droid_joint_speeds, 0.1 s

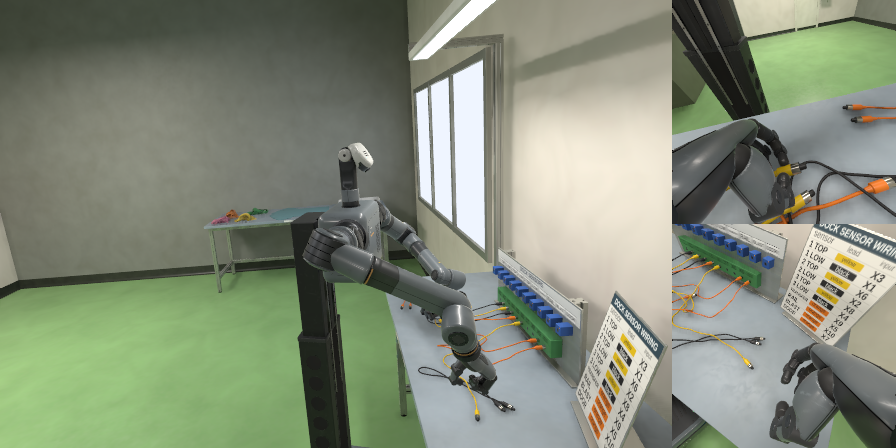R joints 15 106 -40 106 123 -47 -16, 424 -450 193, -38 17 -91, 89 34 -31, 12, tips 18 26 107, 26 66 109, 6 44 75, -13 40 67. L joints 22 60 -60 119 70 -98 -87, 307 272 42, 5 46 -89, 90 37 24, 1, tips 17 -33 107, 25 -56 109, 6 -44 69, -13 -40 61. Torso joints 812. Base. Camera 409 -1435 849, -27 94 -22, 96 26 -9

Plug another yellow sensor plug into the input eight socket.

[0.00, 0.01, 0.00, 0.01, 0.00, 0.01, 0.01, 0.87, 0.000, 0.000, 0.000, 0.000, 0.000, 0.000, 0.000, 0.000, 0.000, 0.000, 0.000, 0.000, -0.03, 0.09, 0.16, 0.18, 0.11, 0.01, 0.34, 1.00, 0.004, -0.011, -0.003, 0.005, 0.010, -0.007, 0.000, 0.000, -0.010, 0.000, 0.000, 0.000, -0.001, 0.000, 0.000, 0.00]
